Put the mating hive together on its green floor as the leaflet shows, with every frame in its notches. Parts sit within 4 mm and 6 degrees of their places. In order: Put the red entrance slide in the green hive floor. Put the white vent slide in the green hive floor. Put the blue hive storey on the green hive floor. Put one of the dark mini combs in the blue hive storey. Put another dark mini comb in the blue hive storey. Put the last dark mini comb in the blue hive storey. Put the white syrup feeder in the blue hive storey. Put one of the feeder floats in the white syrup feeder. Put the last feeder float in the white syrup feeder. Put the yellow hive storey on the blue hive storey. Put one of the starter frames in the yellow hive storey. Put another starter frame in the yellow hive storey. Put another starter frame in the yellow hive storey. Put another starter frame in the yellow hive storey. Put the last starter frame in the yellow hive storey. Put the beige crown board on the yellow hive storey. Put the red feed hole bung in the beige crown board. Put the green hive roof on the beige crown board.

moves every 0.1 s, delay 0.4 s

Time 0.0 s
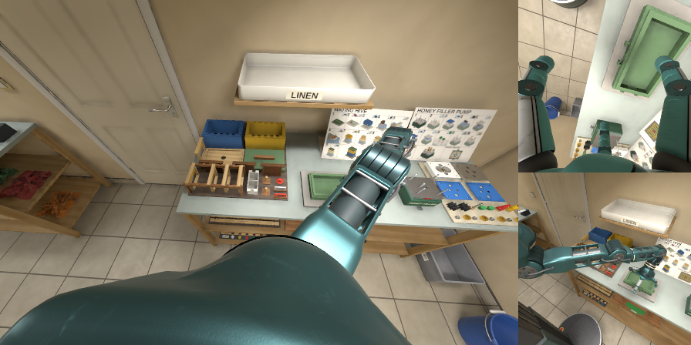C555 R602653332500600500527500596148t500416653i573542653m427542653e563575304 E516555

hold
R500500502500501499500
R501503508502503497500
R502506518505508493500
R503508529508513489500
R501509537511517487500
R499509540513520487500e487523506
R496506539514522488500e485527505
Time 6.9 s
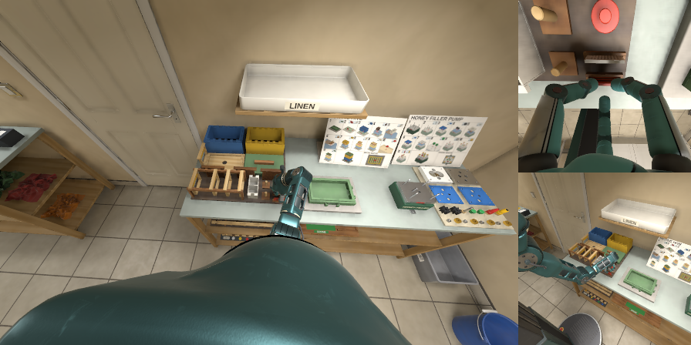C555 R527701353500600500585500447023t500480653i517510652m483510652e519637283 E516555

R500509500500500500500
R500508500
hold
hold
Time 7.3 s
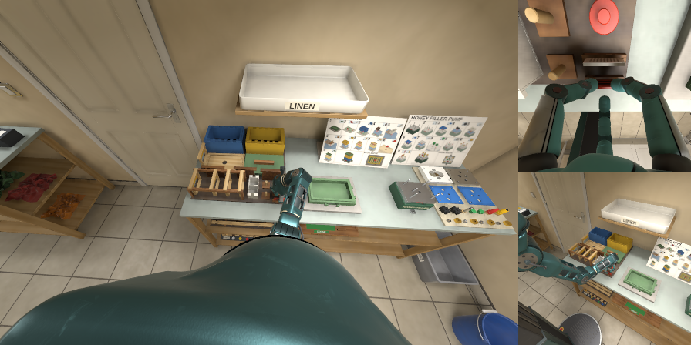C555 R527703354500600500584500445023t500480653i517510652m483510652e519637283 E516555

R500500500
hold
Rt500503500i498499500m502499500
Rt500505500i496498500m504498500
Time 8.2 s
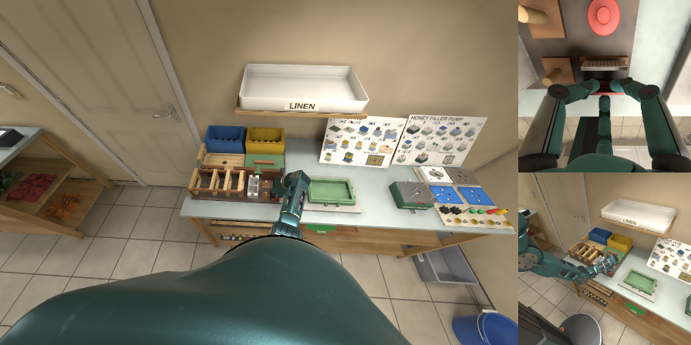C555 R527707354500600500584500445017t500483653i515509653m485509653e519637283 E516555

Rt500500499i495497500m500500499
Rt500499499i494497499m500500499
Rt500502499i497499498m504498498
Rt500506498i494497496m509495496
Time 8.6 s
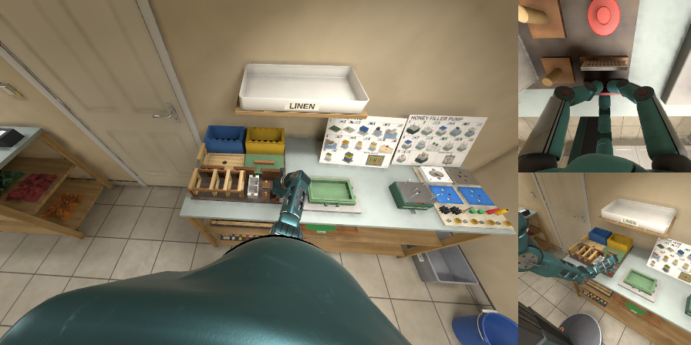C555 R527707354500600500584500445008t500489653i511506653m488507653e519637283 E516555

Rt500509497i491495494m513493494
hold
hold
R500491500
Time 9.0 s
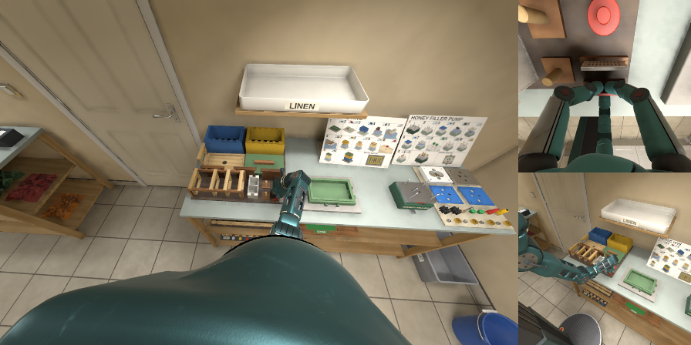C555 R527707354500600500584500445006t500489652i508505653m488507653e519637283 E516555

R500482500
R498480500500498500500
R497483499500496500500
R494485498500492500500
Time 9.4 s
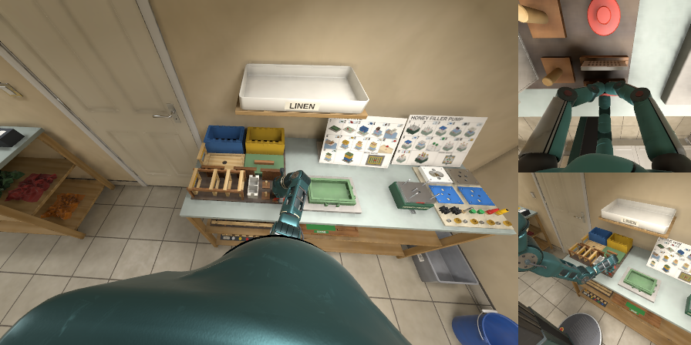C555 R527707354500600500584500445003t500492652i507504652m489507653e519637283 E516555

R491485498500488500500
R489484498500485500500
R488482497499484500500
R488481497499484500500
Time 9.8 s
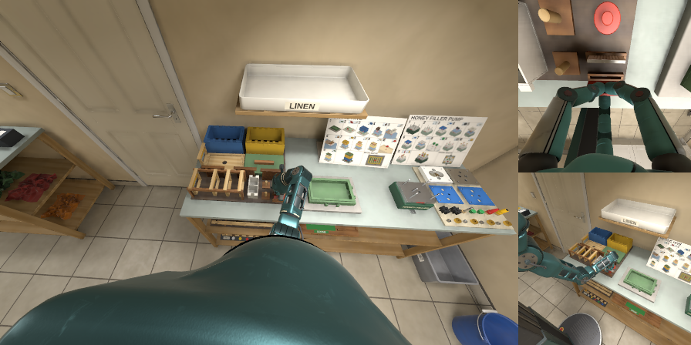C555 R526699354500600500586500449003t500492652i507504652m489507653e519638282 E516555

R489482497500485500500
R492486498500488500500
R494491499500492500500
R497496499499496501500i492496495
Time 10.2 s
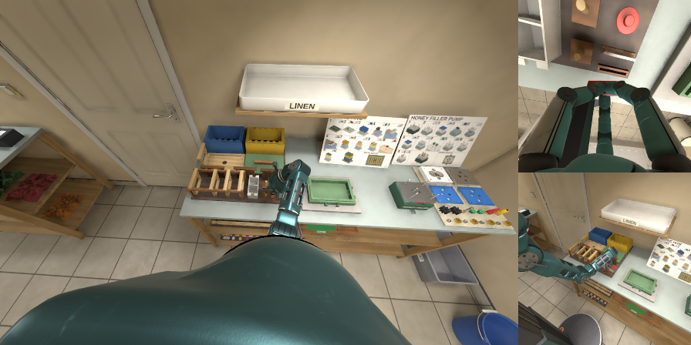C555 R521691352500600500595500469003t500492652i507504652m489507653e518637283 E516555

hold
Ri492497496
R500500500500500500500
E502499
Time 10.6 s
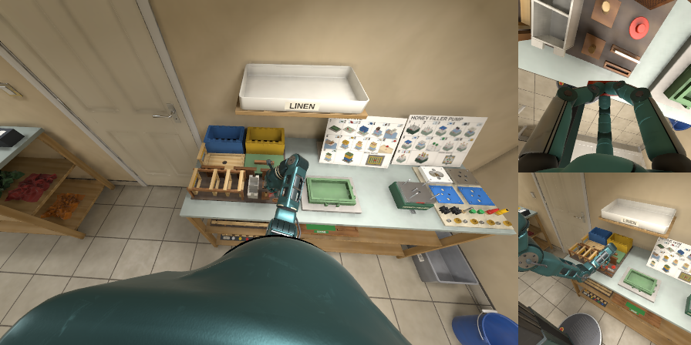C555 R518686351500600501599500484003t500492652i507504652m489507653e517636285 E516555

E519494
E548484
E582473
E607464
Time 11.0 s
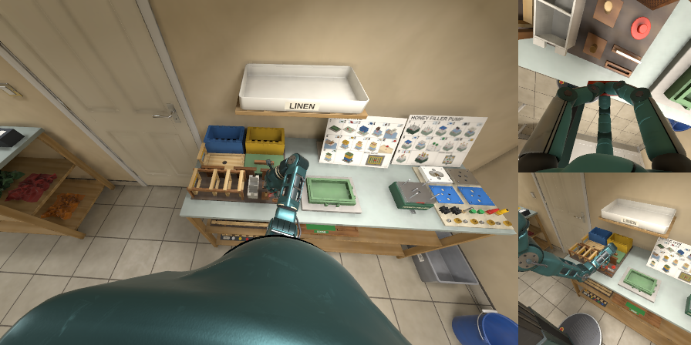C555 R518686351500600500599500485003t500492652i507504652m489507653e517636286 E516555

E616461
E606465
E577474
hold
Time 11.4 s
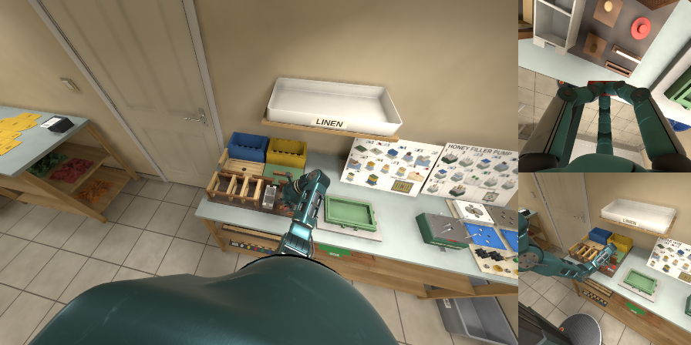C551 R543688344500600500593500464003t500492652i507504652m489507653e528637280 E529551

hold
hold
hold
hold
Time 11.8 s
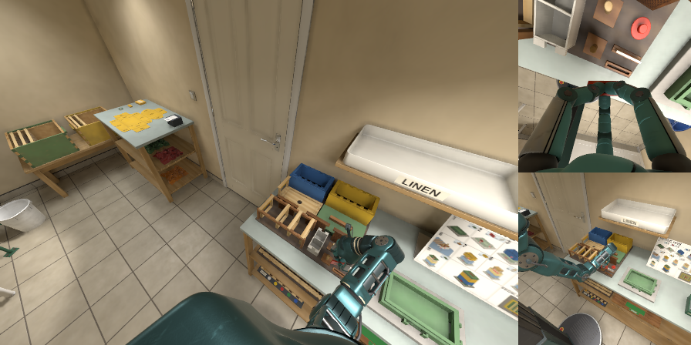C543 R586691315500600500570500429003t500492652i507504652m489507653e547640263 E553543

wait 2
B500500496
B500500488
B500500481
B500500484
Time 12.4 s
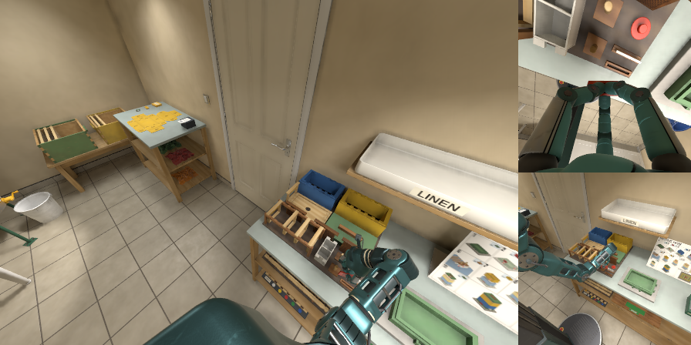C542 R590691311500600500567500426003t500492652i507504652m489507653e548641261 E555542

B502500489
B506500485
B511500471
R502501500 B517499455
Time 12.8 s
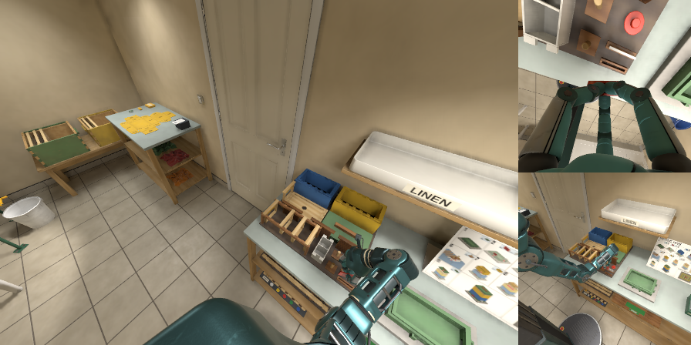C542 R590691311500600500567500426003t500492652i507504652m489507653e548641261 E555542

B522499443
B525499435
B527498430
B528498425
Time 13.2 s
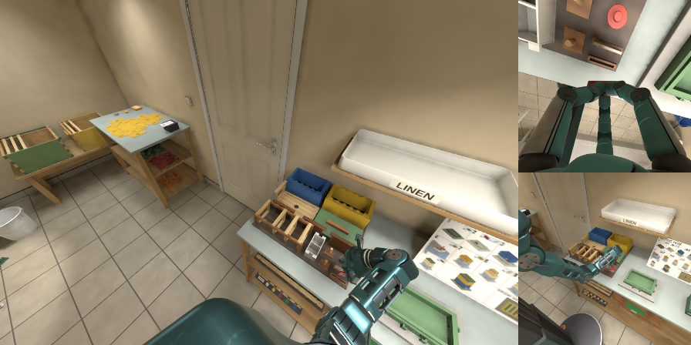C542 R590691311500600500567500426003t500492652i507504652m489507653e548641261 E555542

R500499499 B528498427
B526498433
B523499441
B519499451
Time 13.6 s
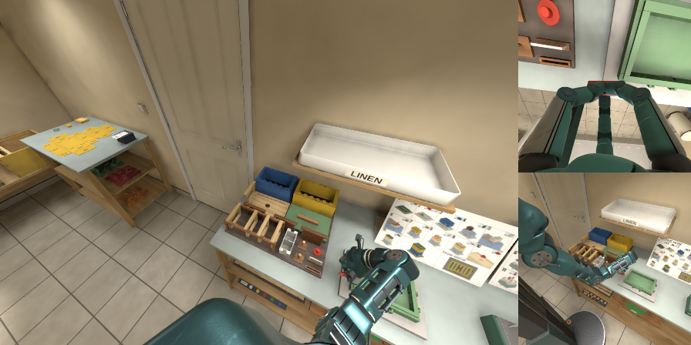C542 R590691311500600500567500426003t500492652i507504652m489507653e545641261 E555542

B514499463
R498499500 B509500477
hold
R497499501
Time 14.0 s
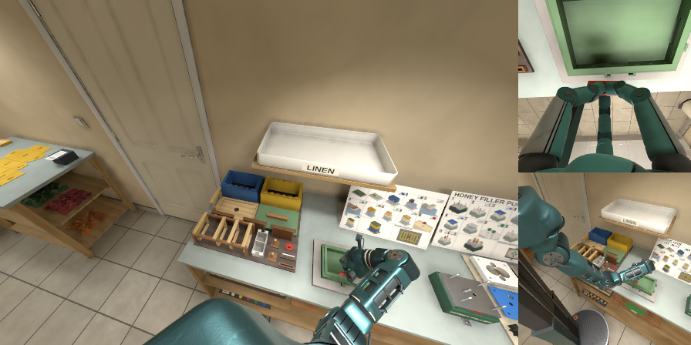C542 R590691311499600500567501426003t500492652i507504652m489507653e546641261 E555542

hold
hold
hold
hold
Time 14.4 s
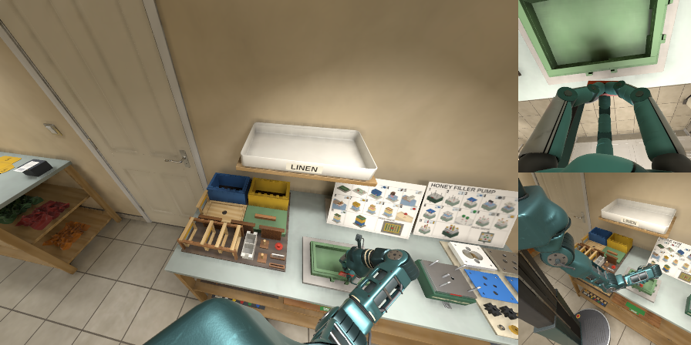C542 R590691311499600500567501426003t500492652i507504652m489507653e548641261 E555542

R500505501500496500500
R498510501500493500500
R497513502500491499500
R498515502500490499500
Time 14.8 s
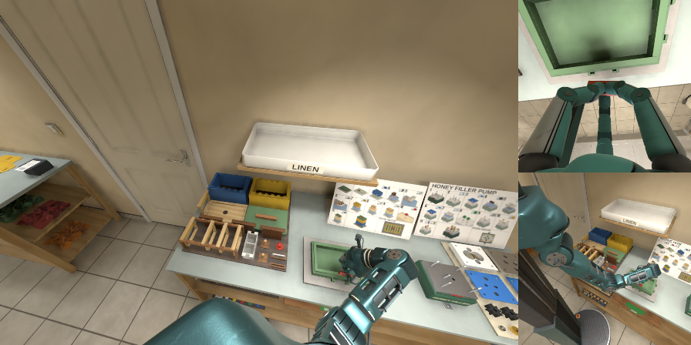C542 R590691311500600500567500426003t500492652i507504652m489507653e548641261 E555542

R499514501500493499500
R499512500500497500500
R499507500500499500500
hold
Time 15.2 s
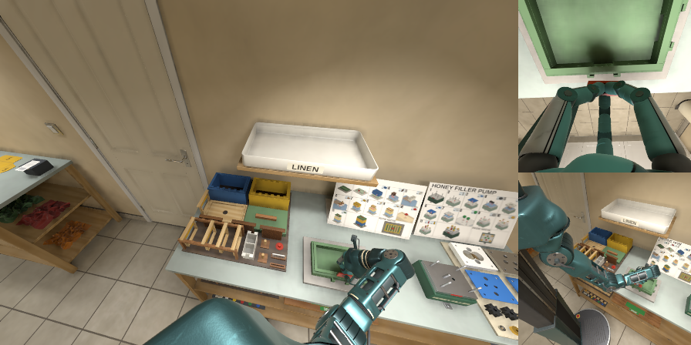C542 R589695312500600500575500434003t500492652i507504652m489507653e548640262 E555542

R500500500
hold
hold
R500503500498500501500
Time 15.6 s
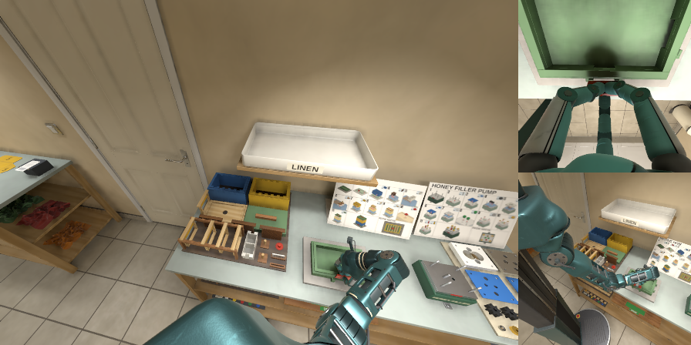C542 R589699312501600500578499437003t500492652i507504652m489507653e548640262 E555542

R500506501497501502500
R500507501497501502500
R500506501497501501500
R500504500
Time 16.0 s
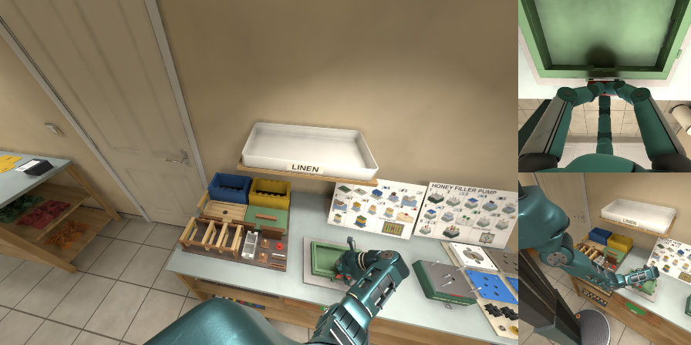C542 R589700312501600500578499437003t500492652i507504652m489507653e549640262 E555542

R500501500
hold
hold
R500501500500500501500
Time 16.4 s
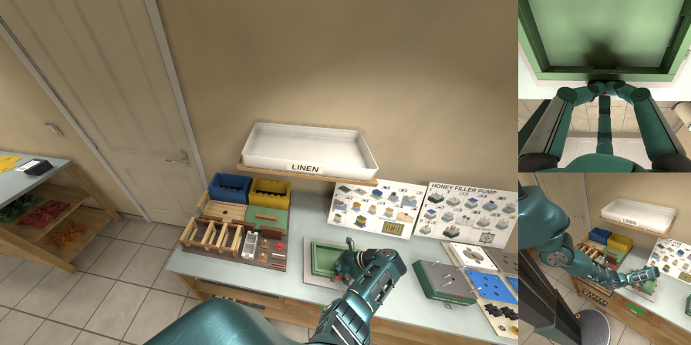C542 R589702312498600495577498436003t500492652i507504652m489507653e550638264 E555542

R500502500500499502500
R501504500500499502500
R501506500
R500507500
R500507500
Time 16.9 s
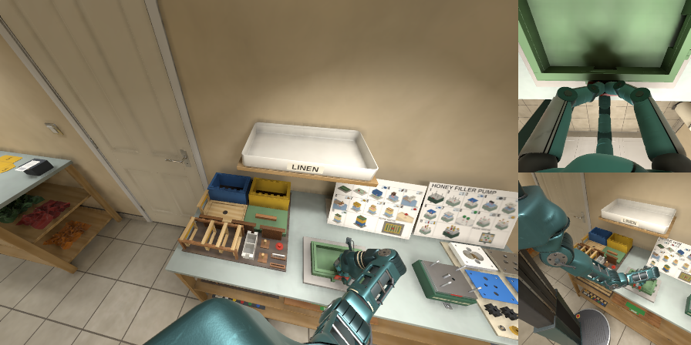C542 R589703312498600495577499436003t500492652i507504652m489507653e551638265 E555542

R500504500
hold
hold
hold
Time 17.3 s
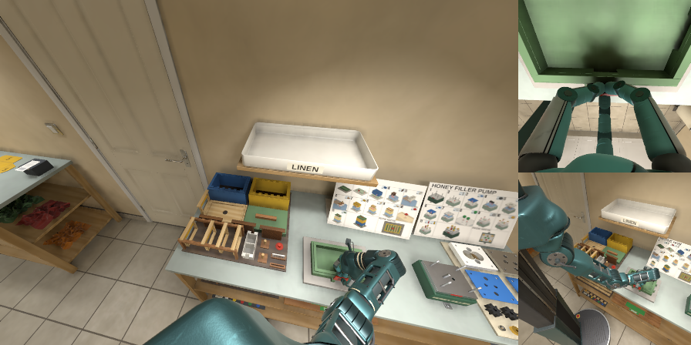C542 R589705312496600495578500437003t500492652i507504652m489507653e552637265 E555542

Rt500502499i496498498m506497497
Rt500499500i500500501m501500500
Ri501501500m499500500
Rt500498500i502501500m499501500
